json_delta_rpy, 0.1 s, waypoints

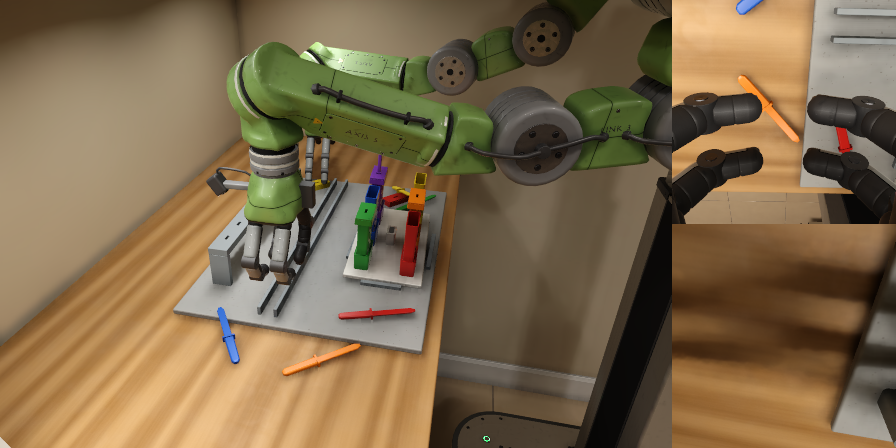R 626 -325 26, 1 -9 -100, -15 98 -10, 126, tips 18 -101 127, 18 102 129, -18 103 128, -18 -102 129. L 513 297 139, 0 0 -100, -1 -100 0, 24, tips 18 20 131, 18 -20 130, -18 -20 130, -18 20 131. Base. Camera 297 866 549, 21 -85 -49, -97 -24 0

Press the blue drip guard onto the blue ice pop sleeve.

{"right": {"position": {"x": -15.1, "y": 5.9, "z": -2.0}, "rotation": {"roll": -0.6, "pitch": 0.0, "yaw": -8.0}, "thumb": {"thumb_x": 0.0, "thumb_y": -0.1, "thumb_z": -0.1}, "index": {"index_x": 0.0, "index_y": -0.3, "index_z": 0.1}, "middle": {"middle_x": 0.0, "middle_y": -1.0, "middle_z": 0.7}, "ring": {"ring_x": 0.0, "ring_y": 0.7, "ring_z": 0.4}}, "left": {"position": {"x": 0.6, "y": -0.1, "z": 0.2}, "rotation": {"roll": 0.0, "pitch": -0.9, "yaw": 0.1}, "thumb": {"thumb_x": 0.0, "thumb_y": -0.4, "thumb_z": 0.1}, "index": {"index_x": 0.0, "index_y": -0.7, "index_z": -0.3}, "middle": {"middle_x": 0.0, "middle_y": -0.8, "middle_z": -0.1}, "ring": {"ring_x": 0.0, "ring_y": 0.6, "ring_z": -0.7}}, "base": {"forward": 0.0, "left": -0.1, "turn_left": 0.0}}
